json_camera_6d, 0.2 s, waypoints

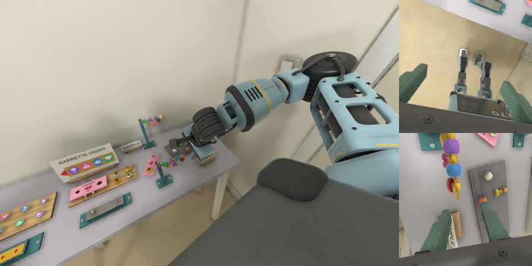R -35 71 525, -29 44 85, -56 -80 23, 44. L -262 78 77, 0 76 65, 80 -39 45, 110. Base. Head -37 40. Camera 1350, 0 -76 -65
{"right": {"position": [-0.035, 0.071, 0.525], "rotation": [-0.779, 0.408, -0.476, -0.558, -0.797, 0.230], "gripper": 0.044}, "left": {"position": [-0.262, 0.078, 0.077], "rotation": [-0.598, -0.521, 0.610, 0.802, -0.390, 0.453], "gripper": 0.110}, "base": [0.000, 0.000, 0.000], "head": [-0.640, 0.707]}

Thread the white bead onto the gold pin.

{"right": {"position": [-0.049, 0.061, 0.564], "rotation": [-0.653, 0.492, -0.575, -0.721, -0.636, 0.275], "gripper": 0.044}, "left": {"position": [-0.263, 0.078, 0.078], "rotation": [-0.598, -0.520, 0.610, 0.802, -0.389, 0.454], "gripper": 0.110}, "base": [0.000, 0.000, 0.000], "head": [-0.637, 0.705]}
